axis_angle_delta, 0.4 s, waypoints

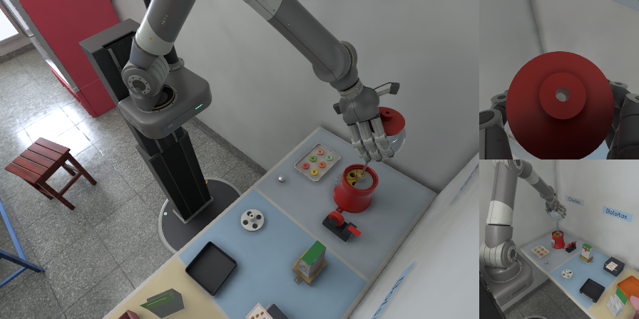R 689 356 371, 51 28 -82, 47 -88 0, 140, tips 0 -83 176, 30 73 179, 0 80 178, -30 74 178. Base. Camera 844 -280 1012, -49 37 -79, 70 71 -10

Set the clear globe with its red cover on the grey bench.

position: -5.6 -4.6 -0.5; rotation: -0.17 0.02 -0.99 2.7; gripper: 12.5; thumb: 0.0 1.6 0.3; index: 0.0 -0.6 0.1; middle: 0.0 -1.1 0.2; ring: 0.0 -0.9 0.1
base: 0.0 0.0 0.0
